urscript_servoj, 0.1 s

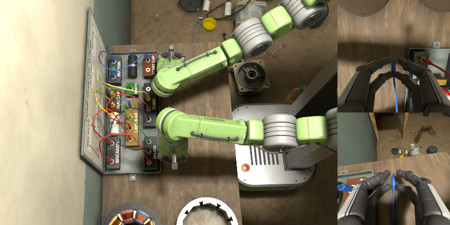R joints -22 10 43 31 89 136 -25, 508 -189 43, -9 -71 -70, -99 13 0, 12, tips 18 -14 147, 18 14 147, -18 14 147, -18 -15 147. L joints -5 -10 65 50 123 133 -46, 513 197 81, 0 14 -99, 100 0 0, 12, tips 18 14 147, 18 -14 147, -18 -9 146, -18 9 146. Torso joints 756. Base. Camera 513 462 1274, 1 -33 -94, -100 2 -2
servoj([-0.3920, 0.1771, 0.7543, 0.5460, 1.5515, 2.3704, -0.4371]) # right
rq_move(230) # right
set_thumb([0.018, -0.014, 0.147]) # right
set_index([0.018, 0.014, 0.147]) # right
set_middle([-0.018, 0.014, 0.147]) # right
set_ring([-0.018, -0.015, 0.147]) # right
servoj([-0.0824, -0.1806, 1.1293, 0.8793, 2.1471, 2.3150, -0.8087]) # left
rq_move(230) # left
set_thumb([0.018, 0.014, 0.147]) # left
set_index([0.018, -0.014, 0.147]) # left
set_middle([-0.018, -0.009, 0.146]) # left
set_ring([-0.018, 0.009, 0.146]) # left
set_torso([0.756])
set_base([0.000, 0.000, 0.0000])

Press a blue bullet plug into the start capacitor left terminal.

servoj([-0.3966, 0.2196, 0.6743, 0.5405, 1.5747, 2.3250, -0.3742]) # right
rq_move(231) # right
set_middle([-0.018, 0.015, 0.147]) # right
servoj([-0.0821, -0.1825, 1.1307, 0.8805, 2.1469, 2.3157, -0.8096]) # left
rq_move(229) # left
set_middle([-0.019, 0.001, 0.142]) # left
set_ring([-0.021, -0.003, 0.141]) # left
set_base([0.000, 0.000, 0.0001])
